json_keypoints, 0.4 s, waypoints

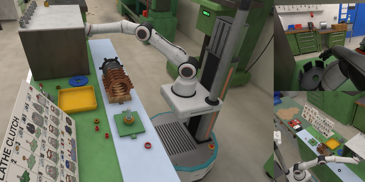R 846 -367 889, 40 51 -76, 85 -52 11, 136, tips 21 -16 175, 34 148 177, 9 149 178, -14 57 94, -30 55 85. Base. Camera 718 904 1498, -27 -76 -59, -95 31 4
{"arm": {"points": [797.4, -428.0, 980.3, 779.2, -326.8, 880.6, 912.1, -407.3, 897.0], "thumb": [21.1, -15.5, 175.0], "index": [33.5, 148.4, 176.8], "middle": [9.2, 149.3, 177.8], "ring": [-13.9, 56.6, 94.2], "little": [-30.1, 55.1, 84.9]}, "base": [0.0, 0.0, 0.000]}

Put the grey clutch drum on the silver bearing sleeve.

{"arm": {"points": [804.8, -414.3, 976.3, 786.6, -313.2, 876.5, 919.6, -393.6, 893.1], "thumb": [21.2, -15.1, 175.1], "middle": [9.2, 149.4, 177.8], "ring": [-14.0, 56.7, 94.1], "little": [-30.2, 55.4, 84.6]}}
